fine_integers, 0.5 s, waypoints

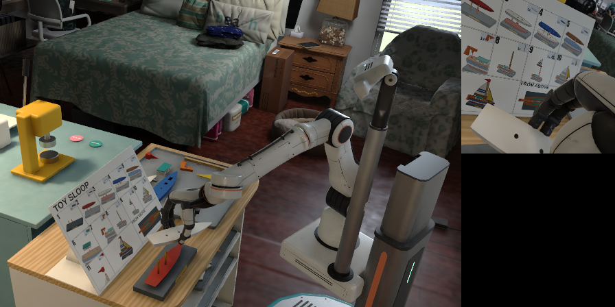R 296 597 124, 10 13 -99, 99 -13 8, 51, tips 22 31 177, 34 102 178, 9 103 178, -15 61 80, -31 59 73. Base. Camera -617 1375 1070, 59 -65 -48, -70 -71 9
29630,59728,12361,-23210,-20508,-2459,5068,2178,3075,17677,3353,10213,17818,919,10334,17778,-1473,6125,7957,-3130,5940,7253,0,0,0

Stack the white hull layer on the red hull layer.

26831,66156,13411,-18154,-25865,-25,3618,2161,3985,17489,3313,9779,17695,888,9867,17666,-1507,6176,7913,-3065,5932,7261,-27,16,0
